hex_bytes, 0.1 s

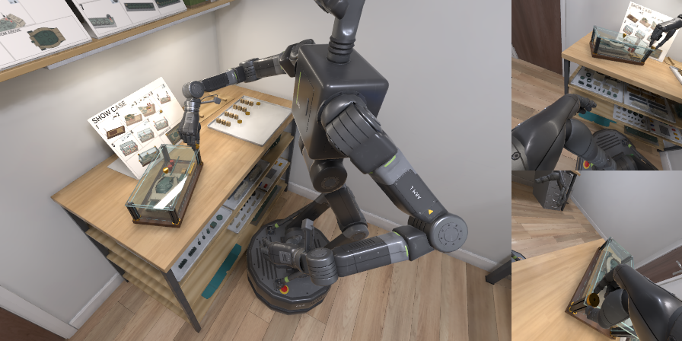R -249 676 843, -2 100 -3, -11 -4 -99, 16, tips 17 25 124, 15 67 126, 7 45 69, -10 41 63, -21 41 56. L 90 750 438, 14 66 74, 98 -21 1, 96, tips 15 12 123, 21 -106 124, 4 -106 125, -13 -107 122, -28 -104 102. Base. Camera 804, 0 70 71, 100 -1 0

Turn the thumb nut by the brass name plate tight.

800800800800800800D597B58218048527E9804800800800800800800800800800800800800800800800000800800800800800800800800800800800800800800800800800800
